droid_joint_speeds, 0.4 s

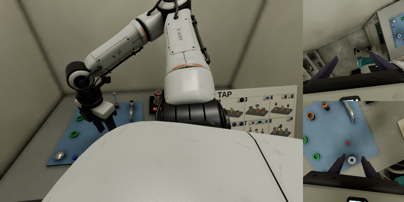R joints -13 118 1 129 -80 70 150, 315 -392 981, -4 -12 -99, -94 33 0, 64. L joints 165 31 -119 82 -31 115 -133, 316 198 1378, 0 0 -100, 0 -100 0, 128. Torso joints 407. Base. Head -79 37. Camera 86 -86 1391, 15 -79 -60, -98 -18 0

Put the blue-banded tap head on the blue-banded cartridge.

[-0.46, 0.15, 0.31, -0.01, -0.05, -0.19, 0.23, 0.50, 0.00, 0.00, 0.00, 0.00, 0.00, 0.00, 0.00, 0.00, 0.000, 0.000, 0.000, 0.000, 0.00, 0.00]
